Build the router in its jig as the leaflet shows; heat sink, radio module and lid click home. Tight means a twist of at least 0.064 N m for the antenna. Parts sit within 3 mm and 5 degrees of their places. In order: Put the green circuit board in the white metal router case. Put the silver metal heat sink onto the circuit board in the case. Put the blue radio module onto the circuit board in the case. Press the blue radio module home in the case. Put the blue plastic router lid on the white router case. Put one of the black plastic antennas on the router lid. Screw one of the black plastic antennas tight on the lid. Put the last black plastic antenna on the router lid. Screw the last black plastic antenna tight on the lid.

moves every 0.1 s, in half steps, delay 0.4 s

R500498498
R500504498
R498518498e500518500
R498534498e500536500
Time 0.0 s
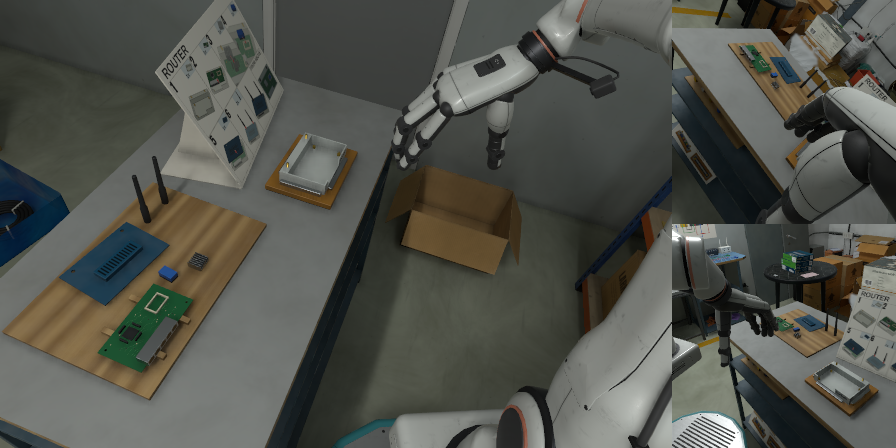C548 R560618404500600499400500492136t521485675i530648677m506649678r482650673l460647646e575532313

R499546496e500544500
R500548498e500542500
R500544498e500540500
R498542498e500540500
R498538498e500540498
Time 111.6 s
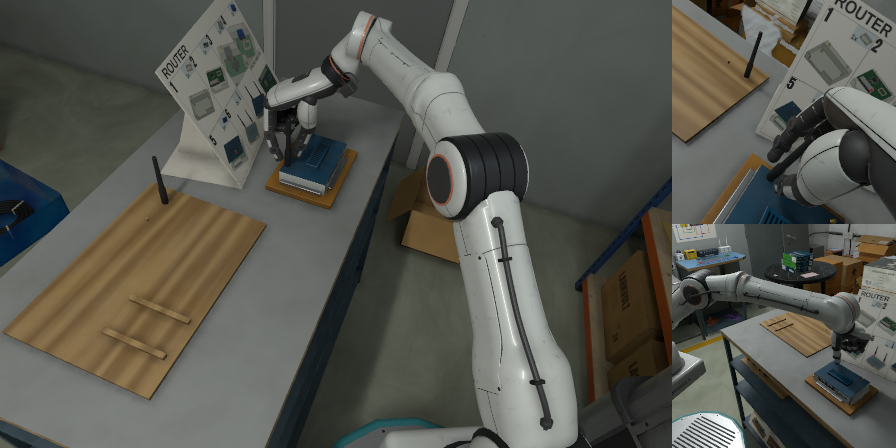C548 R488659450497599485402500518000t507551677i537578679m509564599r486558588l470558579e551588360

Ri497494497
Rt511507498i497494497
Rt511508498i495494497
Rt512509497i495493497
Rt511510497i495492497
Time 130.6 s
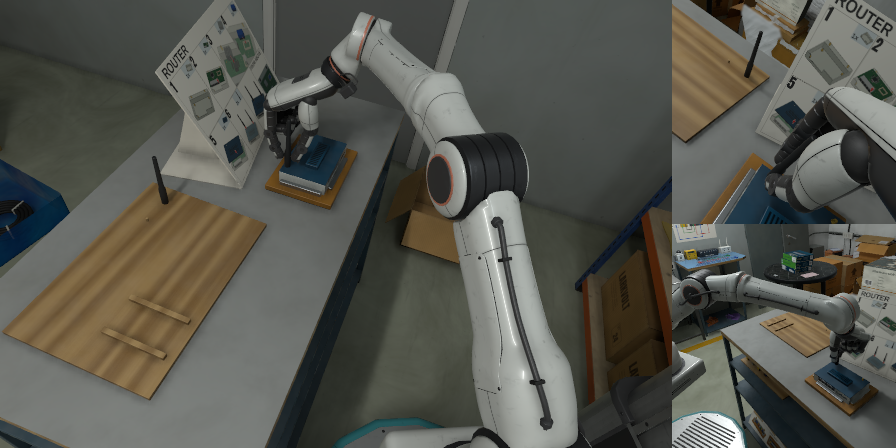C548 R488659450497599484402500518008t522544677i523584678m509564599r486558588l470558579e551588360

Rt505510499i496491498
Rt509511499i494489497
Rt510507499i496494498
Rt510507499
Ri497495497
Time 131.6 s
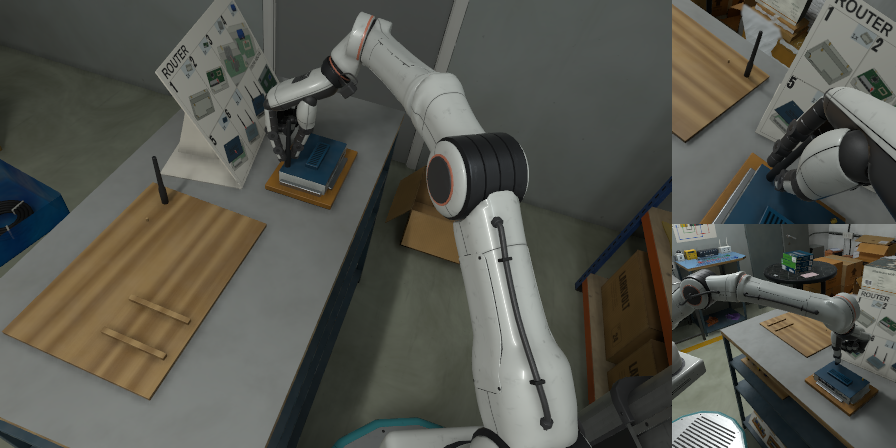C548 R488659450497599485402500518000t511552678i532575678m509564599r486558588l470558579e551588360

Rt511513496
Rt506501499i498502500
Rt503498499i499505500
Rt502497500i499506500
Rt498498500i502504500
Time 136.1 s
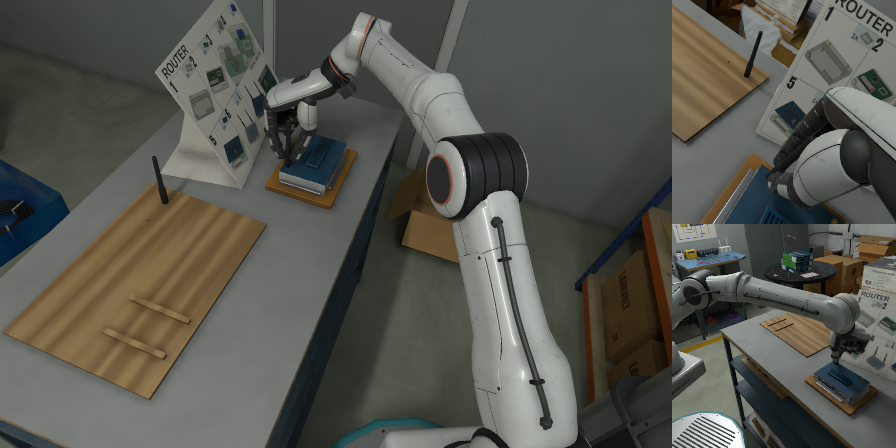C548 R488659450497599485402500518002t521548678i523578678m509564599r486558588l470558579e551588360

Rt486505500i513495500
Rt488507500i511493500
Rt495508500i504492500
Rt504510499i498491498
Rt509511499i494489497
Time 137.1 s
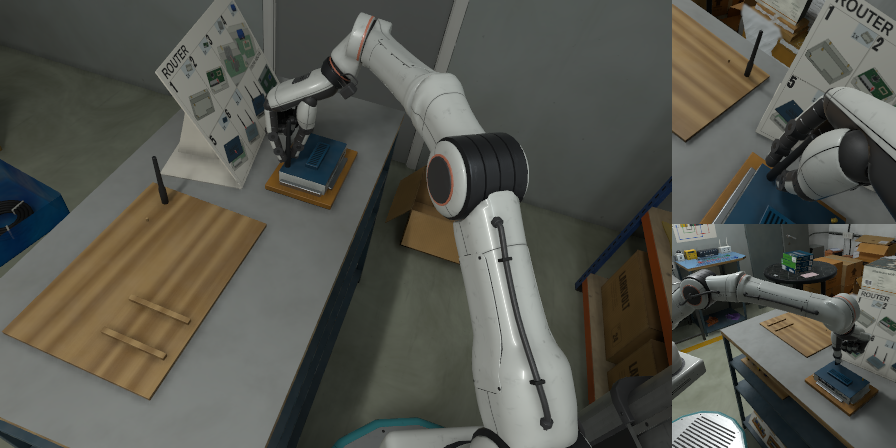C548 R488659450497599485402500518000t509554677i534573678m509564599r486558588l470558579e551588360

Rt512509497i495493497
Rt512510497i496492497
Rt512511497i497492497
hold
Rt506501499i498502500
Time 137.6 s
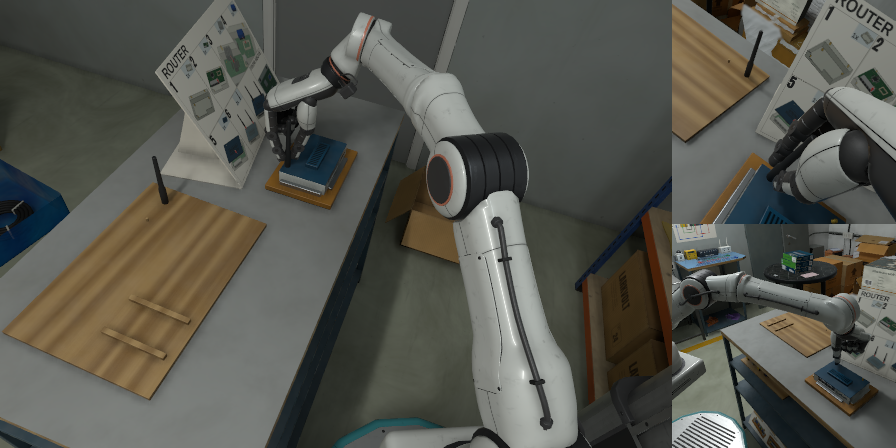C548 R488660450497599484402500518000t513550677i529577678m509564599r486558588l470558579e551588360

Rt504498499i499504500
Rt502497499i499505500
Rt498497500i501504500
Rt492499500i507501500
Rt487504500i512497500
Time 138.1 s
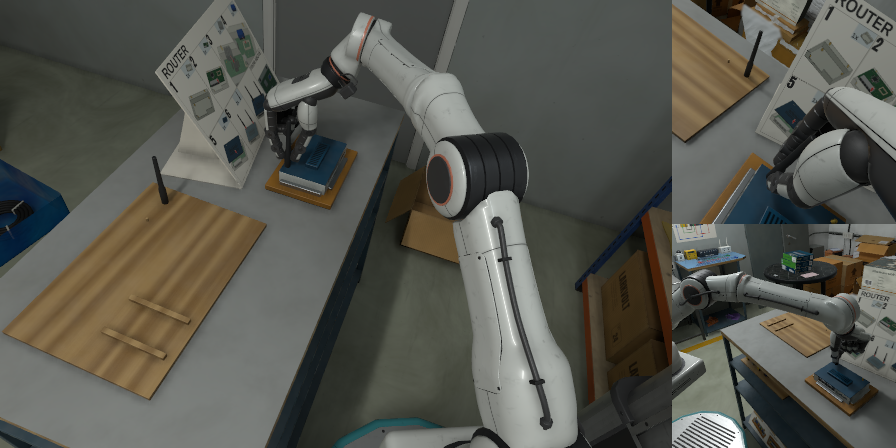C548 R488659450497599485402500518003t521547677i523580679m509564599r486558588l470558579e551588360

Rt486508500i512493500
Rt492508500i507493500
Rt501509500i500492499
Rt508510499i496490497
Rt509510498i494489496
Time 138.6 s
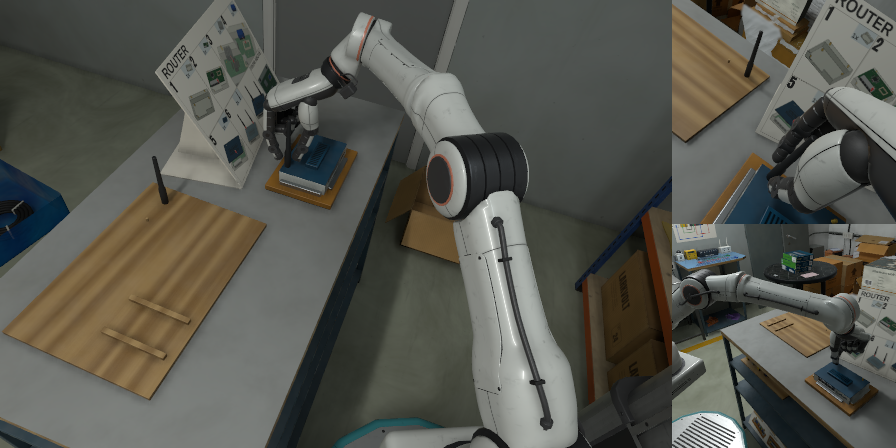C548 R488659450497599485402500518005t512547677i533582679m509564599r486558588l470558579e551588360

Rt510506499i496494498
Rt510506499i496494498
Rt511506499
Rt512507498i496494497
Rt512508497i495493496
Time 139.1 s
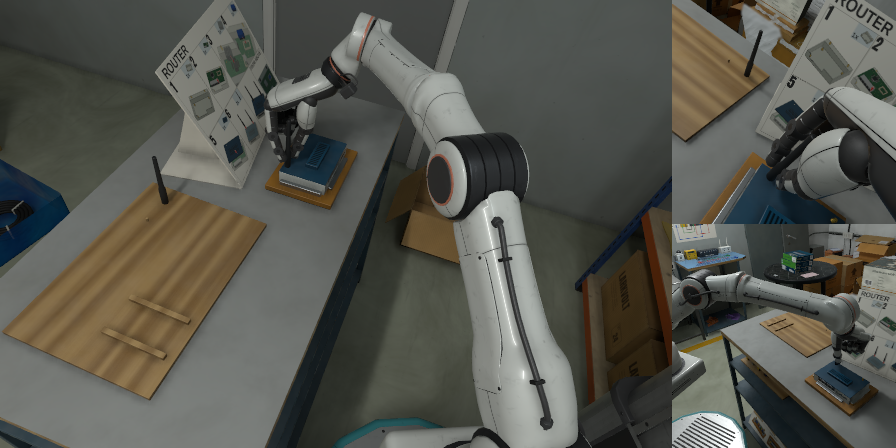C548 R488659450497599484402500518000t509554677i534573678m509564599r486558588l470558579e551588360

Rt512509497i495493496
Rt512511497i496492497
hold
Ri499491497
Rt504499499i498503500
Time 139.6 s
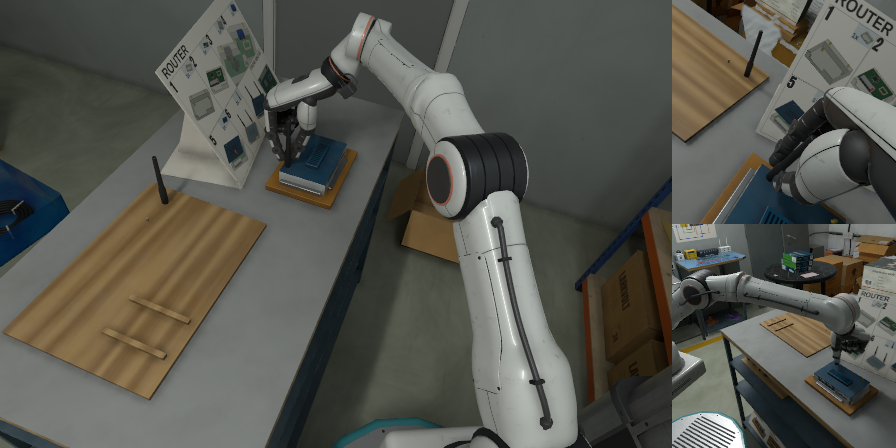C548 R488660450497599484402500518000t514550677i528577678m509564599r486558588l470558579e551588360

Rt504496499i498505500
Rt503496500i500505500
Rt496498500i505503500
Rt489502500i510499500
Rt486507500i513495500
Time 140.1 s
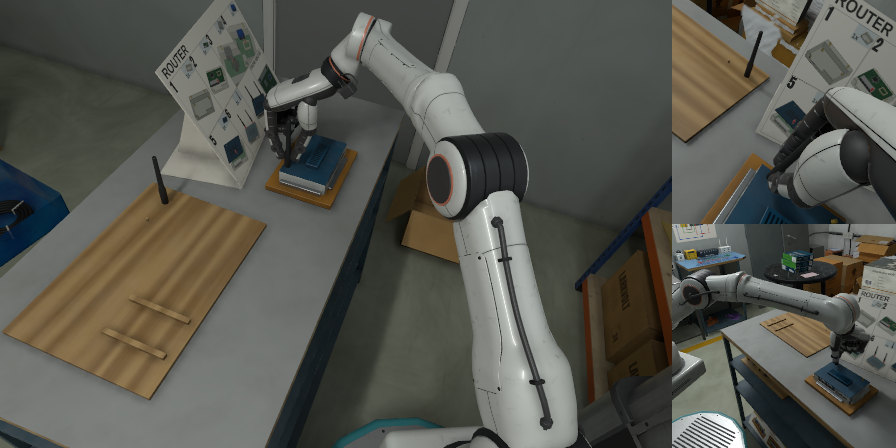C548 R488659450497599484402500518004t520547677i523580678m509564599r486558588l470558579e551588360

Rt489508500i509493500
Rt497508499i503492499
Rt505510499i497490498
Rt509511499i494489497
Rt510507499i495493498
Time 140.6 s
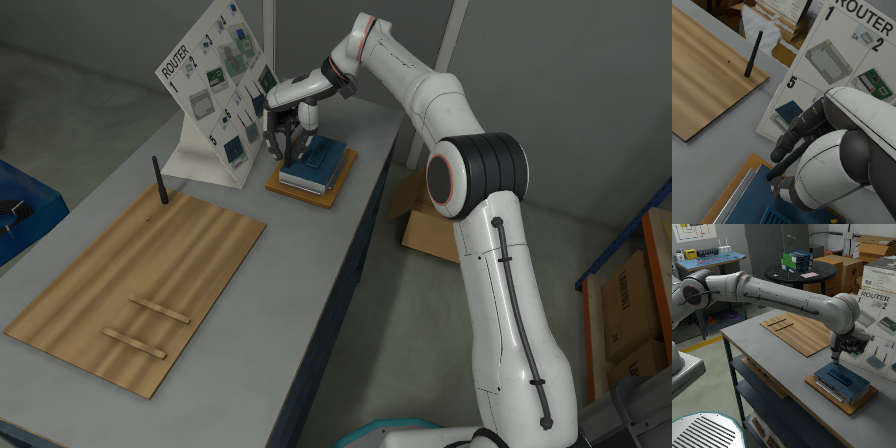C548 R488659450497599485402500518002t509548677i535580678m509564599r486558588l470558579e551588360

Rt510506499i497494498
Rt511506499i497495498
Rt511507498i496495497
Rt512507498i495494497
Rt513508498i495494497
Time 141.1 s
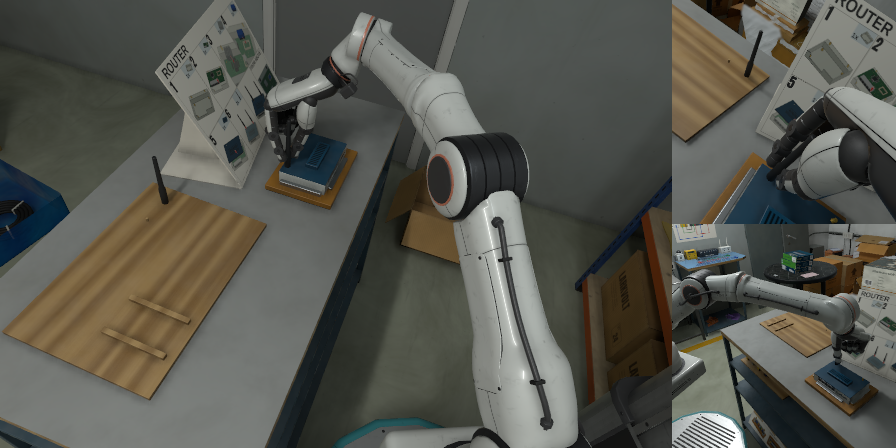C548 R488659450497599485402500518000t509554677i533574678m509564599r486558588l470558579e551588360

Rt515509498i496493497
R502498500t516510497i497493497
hold
Rt513510498
Rt513504499i499500499
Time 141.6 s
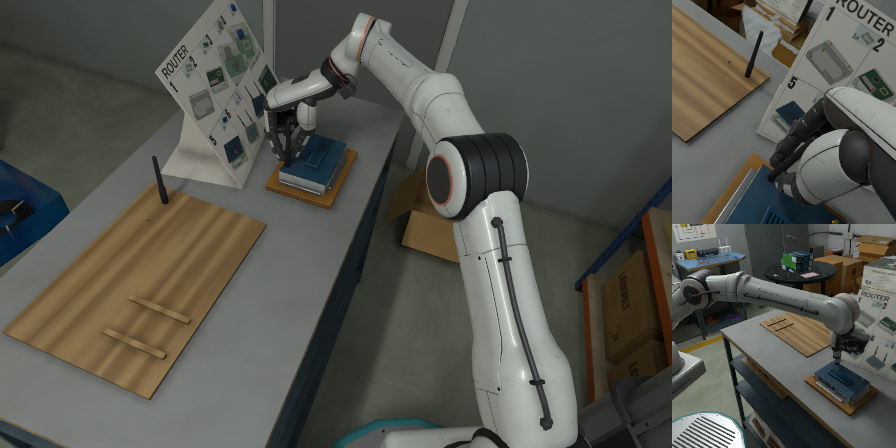C548 R488659450497599484402500518000t510551677i527576678m509564599r486558588l470558579e551588360

Rt513497501i498507501
Rt512495501i497508501
hold
Rt500498500i500502500
hold
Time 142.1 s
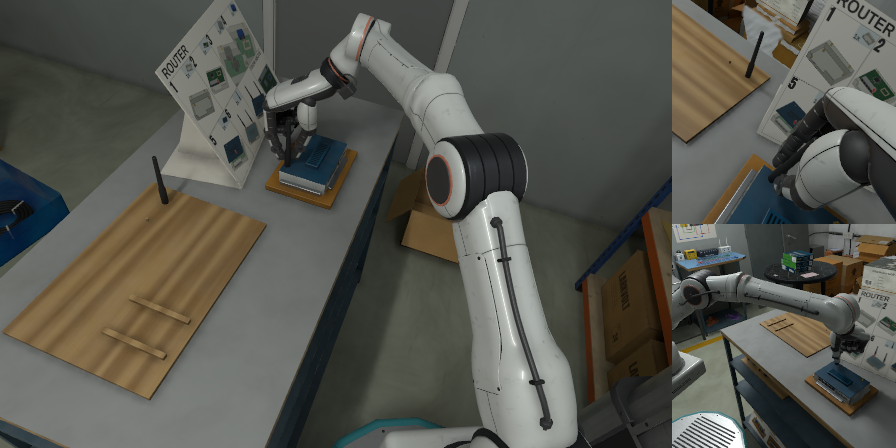C548 R488660450497599484402500518003t518548677i524580678m509564599r486558588l470558579e551588360

Rt499500500
Rm500500501
Rt499502500i499503500m499500503r500500503l500498503
Rl501498504
Rt500504500i500497500m499498505r500499505l501498505
Rt500506500i500495500m500498504
Rt500506500i501494500
Rt500501499i501494500
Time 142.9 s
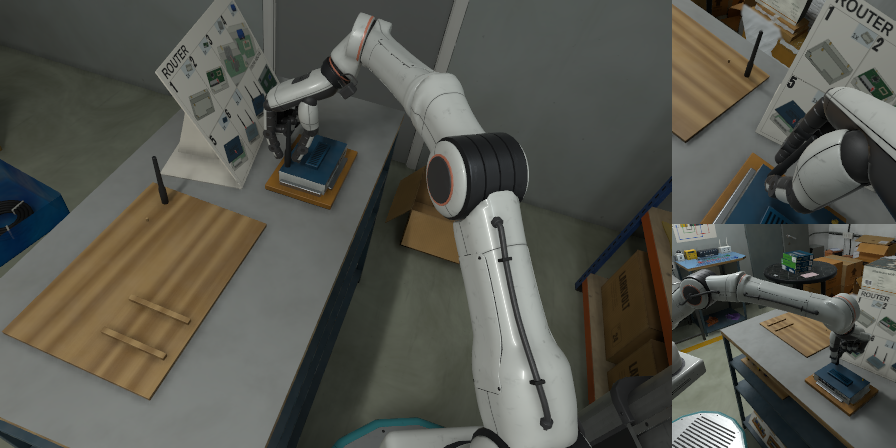C548 R488659450497599485402500518008t522545677i522585678m509564601r486558590l469557581e551588360

Rt500504499i500498500
Rt500508498i500495498m500500499r500500499l500500499
Rt501513497i501492497m500499495r500500496l500500496
Rt501514496i502490496l501500496
Rm500500495r500500496l501501496
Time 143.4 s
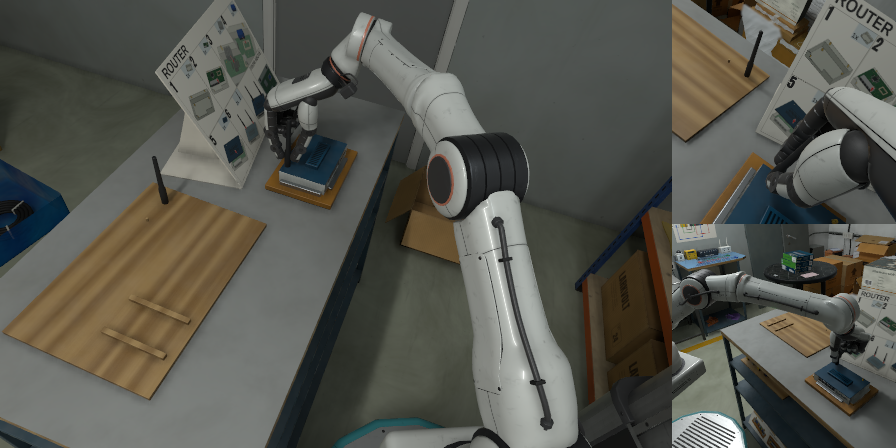C548 R488659450497599485402500518002t522548677i523580679m509562605r486557594l470555585e551588360

Rm500500495r500500496l501501496
Rr500500496
Rm500500496r500501496l500501497
Rm500500496r500501496l500501497
hold
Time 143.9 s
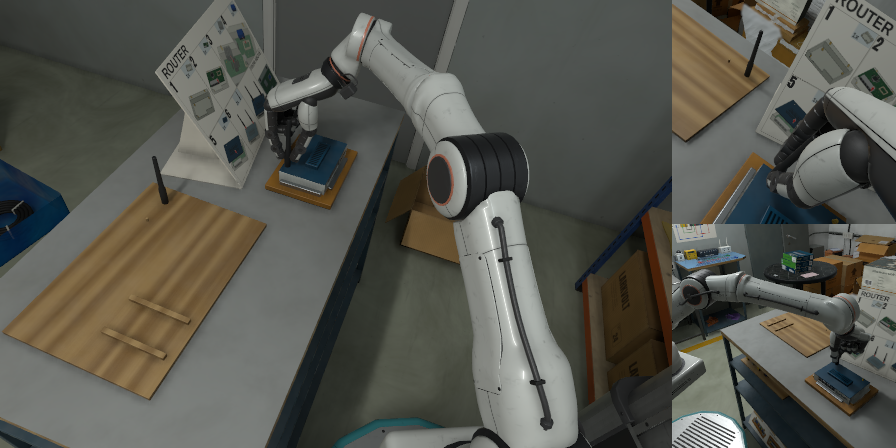C548 R488660450497599485402500518000t522550677i523580678m509562599r486557588l470556579e551588360

Rm500500496r499501496l500501497
hold
Rm500501497r499502498l500501498
hold
Rm500502498r500502499l500501499
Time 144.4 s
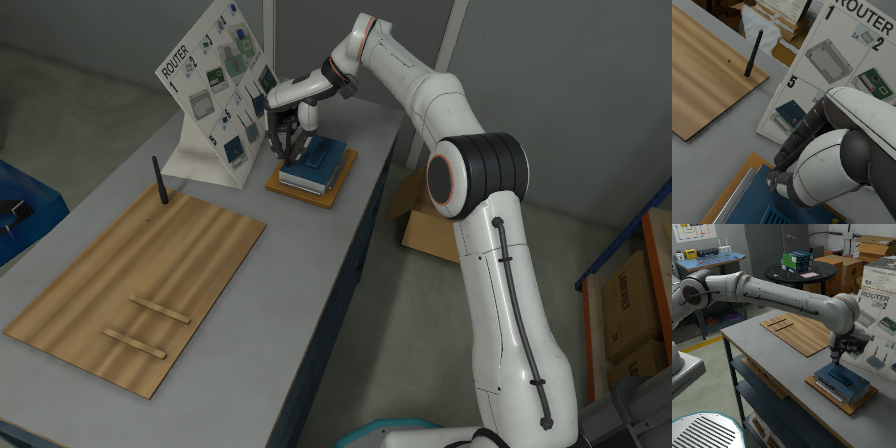C548 R488660450497599485402500518000t522550677i523580678m509562594r486558583l470557575e551588360

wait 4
Rt501506498i501494498m500500502r500500501l500500501
Rt500496500i500504500m500500503r500499503l500499502
Rt498496500i501505500m500499504r500499504l501499503
Rt494498500i505503500m500499503l501499503
Rt489502500i510499500m500500503r500500503
Rt488506500i512494500m500500503l500500502
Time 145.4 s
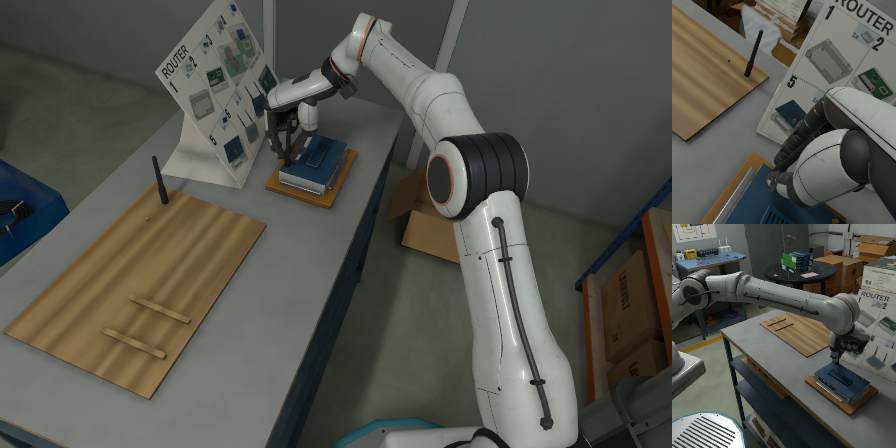C548 R488660450497599485402500518002t522549677i523580678m509564590r486560581l468559573e551588360

Rt491508500i508493500r500499502
Rt499508499i502492499m500500502r500499502l501500502
Rt506510499i497491498
Rt509511498i494489497m500500501
Rt510508500i496494499m500500501r500500501
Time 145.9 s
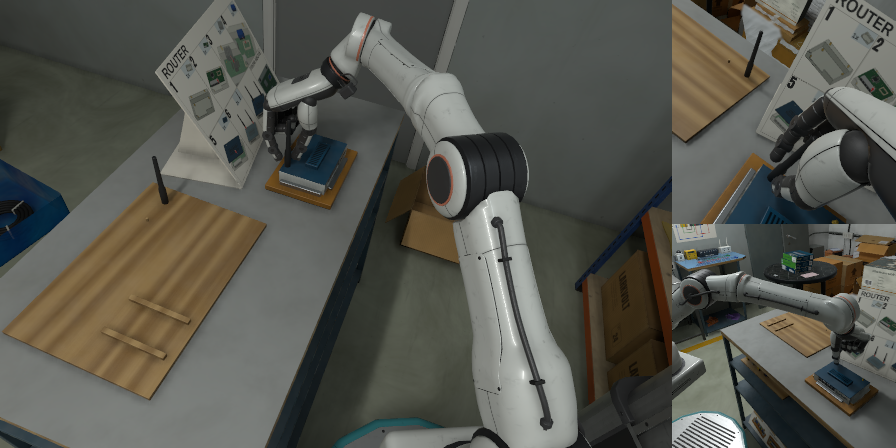C548 R488659450497599485402500518001t509549677i536580678m509563596r486559585l469558577e551588360

Rt510507499i497495498
Rt511507499i497495498
Rt512508498i496495497m500500501l500500501
Rt513508498i495495497r500500501
Rt514508497i495495497
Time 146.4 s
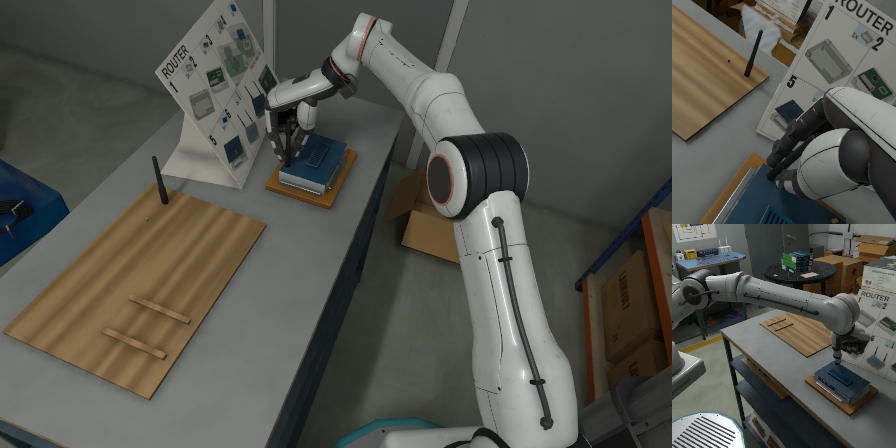C548 R488659450497599485402500518000t509554678i533573678m509564598r486558588l469558578e551588360

Rt516509497i496495497
Rt517510497i497493497
hold
Rt514498501i497505501
Rt514495501i497508501
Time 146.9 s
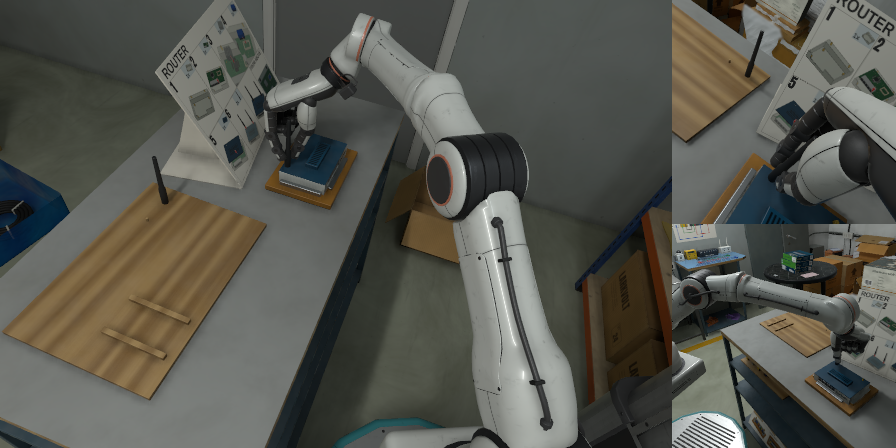C548 R488660450497599484402500518000t509551676i527575677m509564599r486558589l469558579e551588360

Ri498508501
Rt500498500i503504500
Rt491501500i508500500
Rt486505500i512496500
Rt487507500i511493500
Rt495508500i505493499
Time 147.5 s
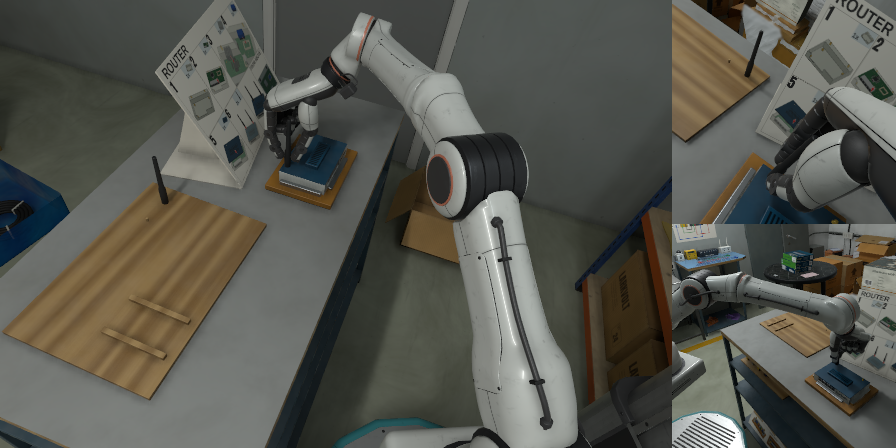C548 R488659450497599484402500518006t522546677i523583678m509564599r486558589l469558579e551588360

Rt503509499i498491498
Rt509511499i495489497
Rt511508500i496493499
Ri497495499
Rt510507499i496495498
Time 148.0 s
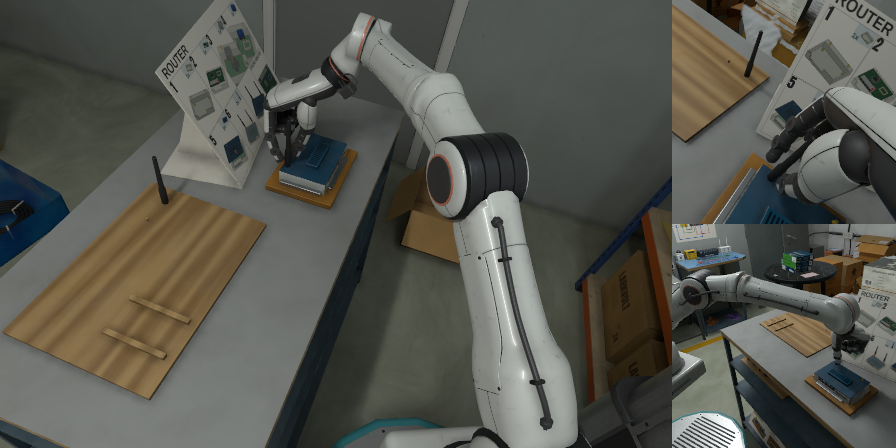C548 R488659450497599485402500518000t507553677i537577678m509564599r486558589l469558579e551588360

Rt511507498i496495497
Rt513508498i496495497
Rt514508497i496495497
Rt516509497i496494497
Ri496493497
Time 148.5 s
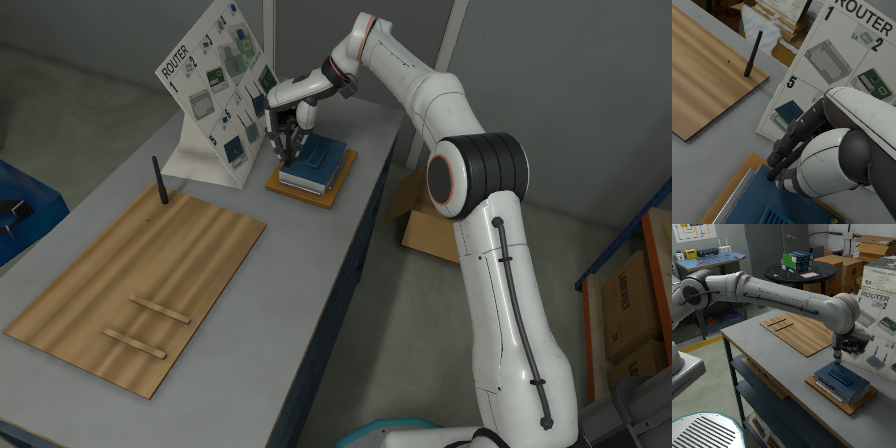C548 R488659450497599485402500518000t509553678i532574678m509564599r486558589l469558579e551588360

Rt517510498
Rt514510498
Rt515506499i499498499
Rt515498501i498506501
Rt514495501i497509501
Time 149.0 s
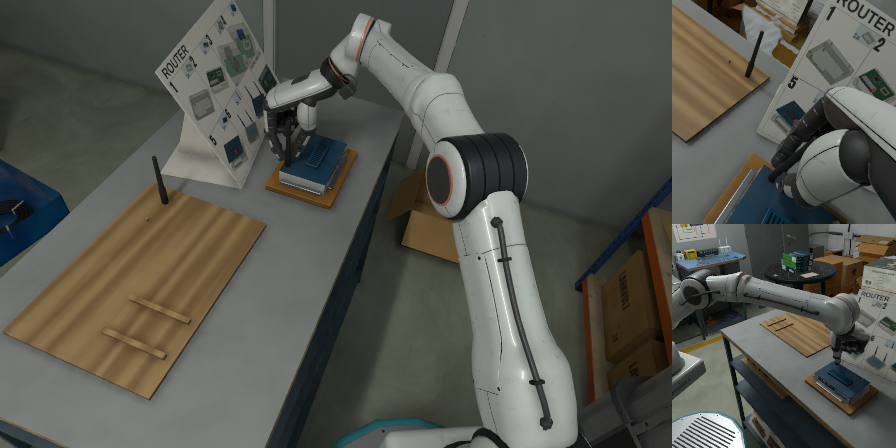C548 R488660450497599484402500517000t509551676i525575677m509564599r486558589l469558579e551588360

hold
Rt502498500i500503500
Rt500499500
Ri501501500
Ri499500500
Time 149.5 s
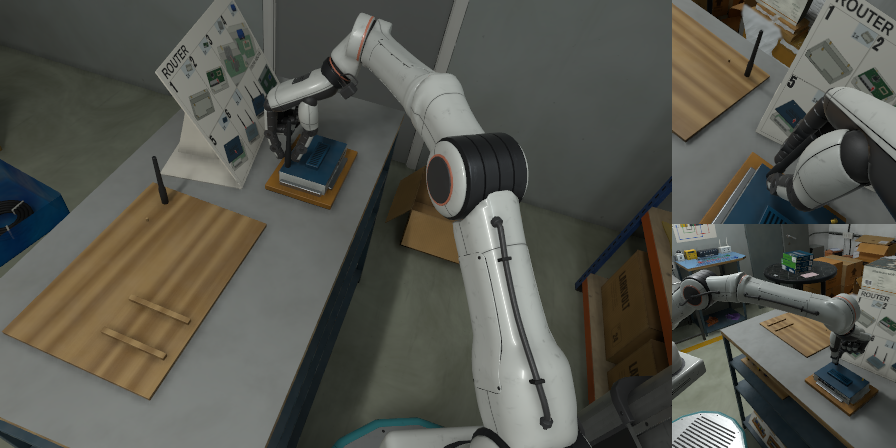C548 R488659450497599484402500518006t522546677i522583678m509564599r486558589l469558579e551588360

Rt499501500i499502500m500499504r500499502l500499502
Rm500498506r500498504
Rr500499504l500500502
Rt500499500i500503500l500500502
R500500498r500501502
Rl501499501
Ri499501500l501499501
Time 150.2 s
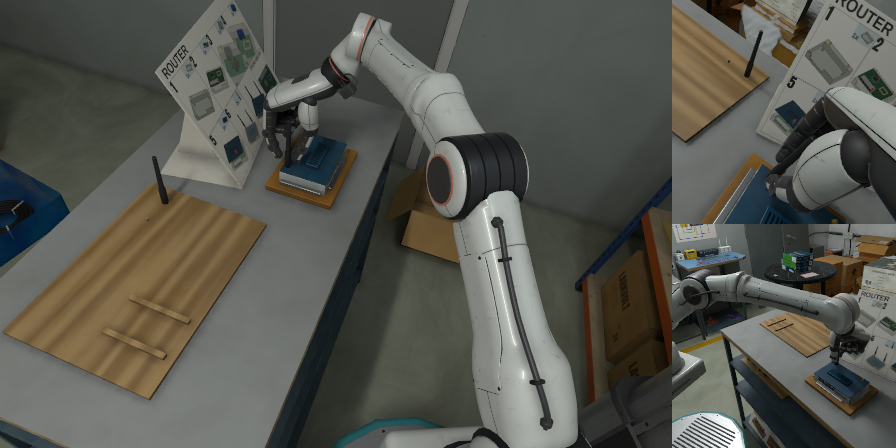C548 R488659450497599485402500518007t522546677i522586678m509562604r486556592l469557581e551588360

R502500498
Rl500499501
hold
R500500498
hold
R499500496
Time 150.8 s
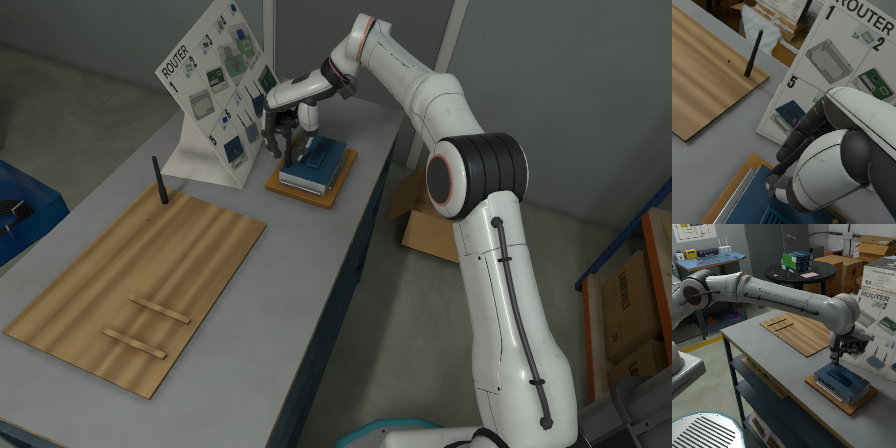C548 R488660450497599484402500518009t521545677i522588678m509562605r486557594l470556584e551588360

R501500496
hold
hold
hold
R500500498
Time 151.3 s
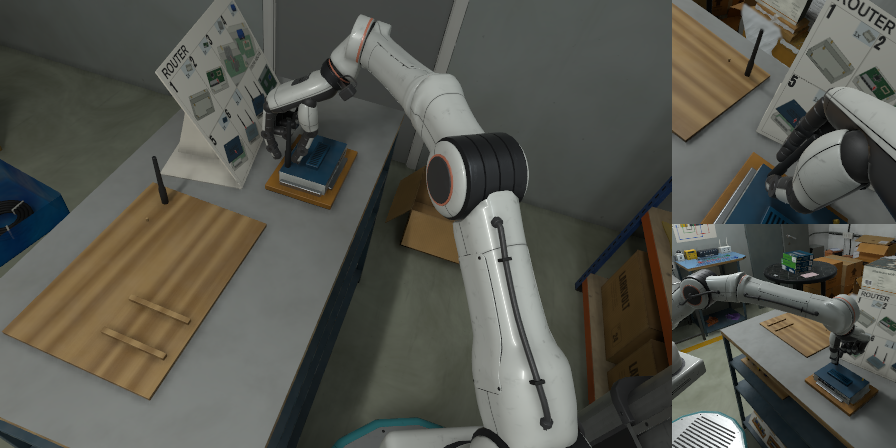C548 R488660450497599485402500518009t521545677i522588678m509562605r486557594l469555584e551587360

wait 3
R502496498
hold
R500494498
R500494500
R500494500
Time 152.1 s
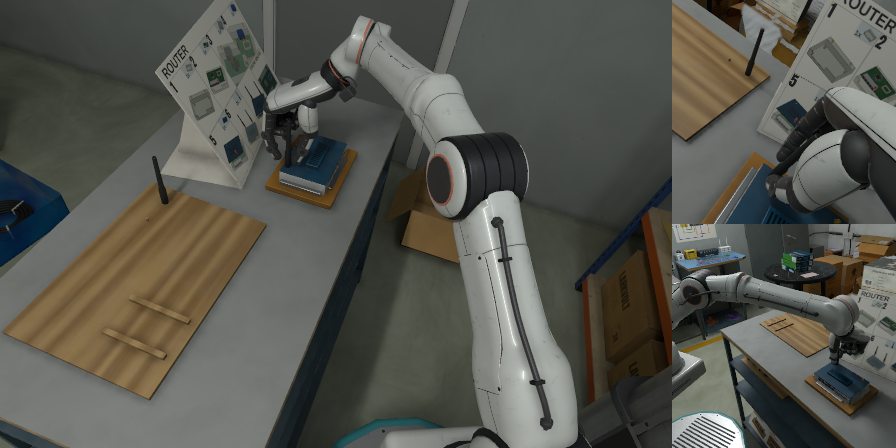C548 R488661450497599485402500518009t521545677i522588678m509562605r486557594l469555584e551588360

R502496498
hold
hold
hold
Rt500504500i500498500
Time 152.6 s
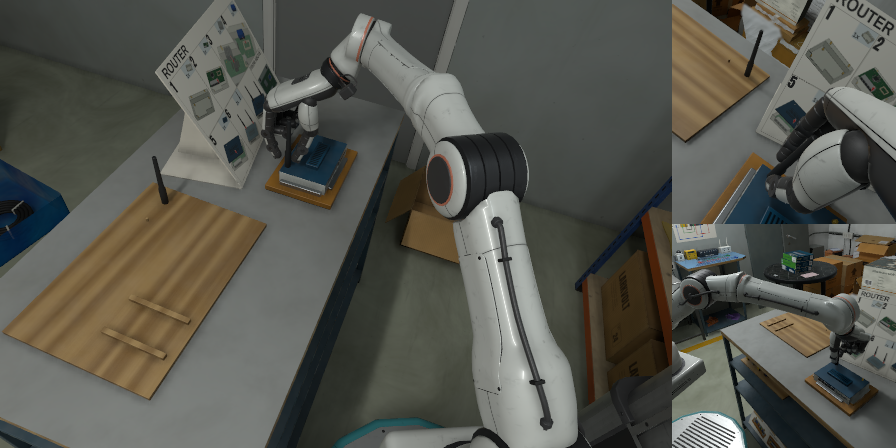C548 R488660450497599485402500518009t521545677i522588678m509562605r486557594l469555584e551588360

Rt500506500i501496501
hold
Rt500500499i501495500
Ri501493499
Ri500493500
Ri500495500
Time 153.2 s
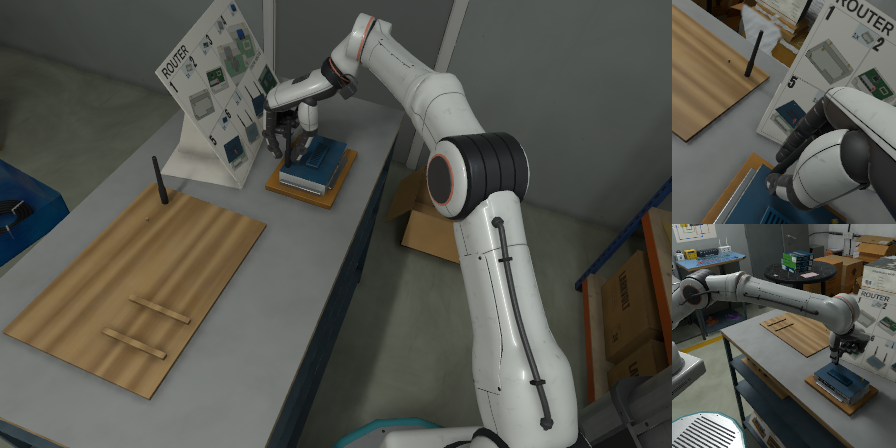C548 R488660450497599485402500518004t522548677i523585679m509562605r486557594l469555584e551587360

Rt500504499i500497498r500500499l501500500
Rt500509498i501494496m500500496r500500496l501501497
Rt501512497i502490496l501501496
Rm500500495r500500496
Rm500500495r499500496l501501497
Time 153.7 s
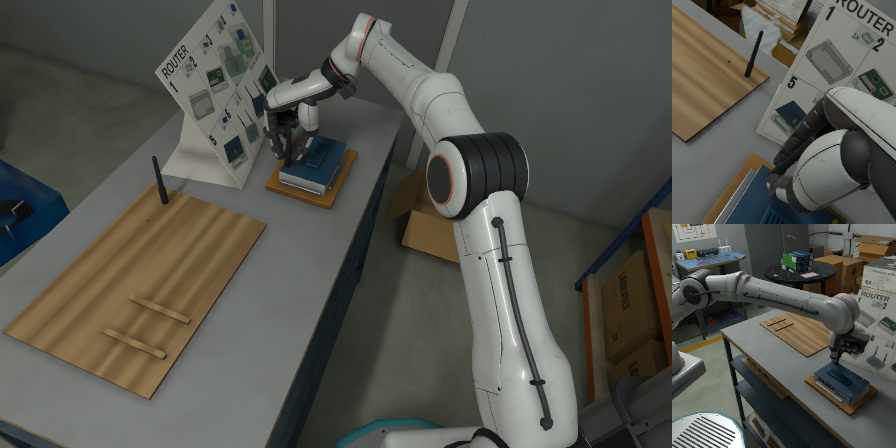C548 R488660450497599485402500518003t521546676i523579679m509562605r486557594l469555584e551588360

Rr499500496l501501497
Rm500500496r500500496l500501497
Rm500500496r500501496l500501497
hold
Rm500500496r500501496l500501497
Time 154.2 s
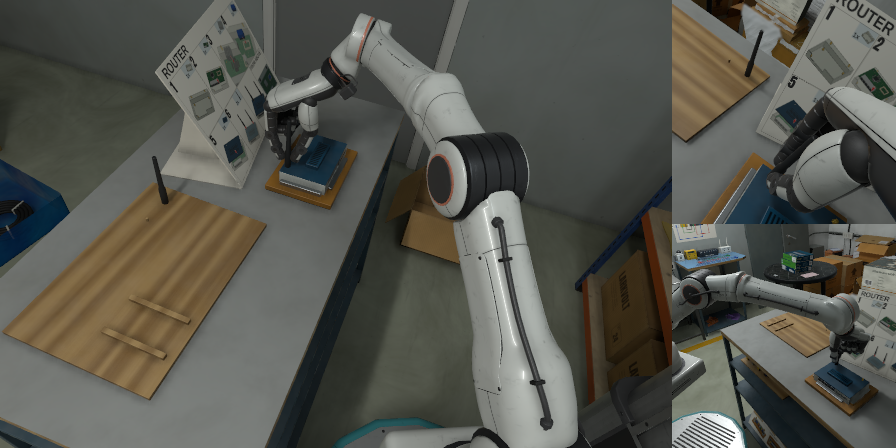C548 R488660450497599485402500518001t521548676i523579678m509562597r486557588l470557579e551587360

hold
Rm500501496r500501497l500501497
hold
Rm500501498r499502498
hold
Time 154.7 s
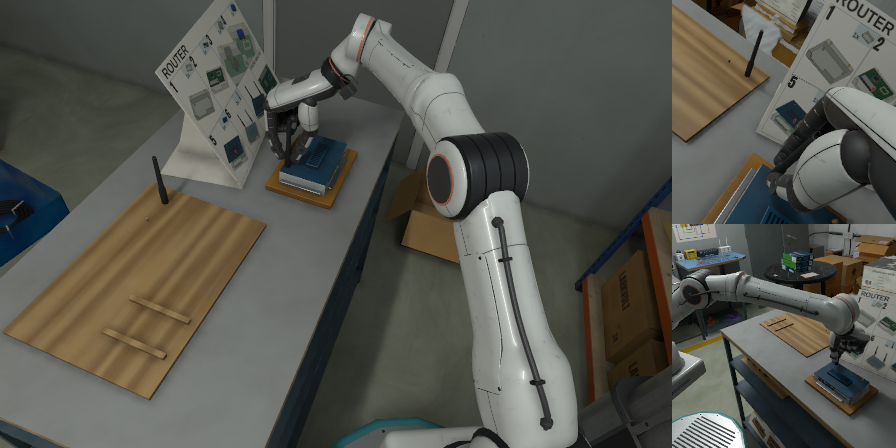C548 R488660450497599485402500518001t521548676i523579678m509562592r486558582l469559574e551587360

hold
R500496498500506498500
R500496498499518496500
R502496498499528496500
R502496498501530496500
R500496498501530496500
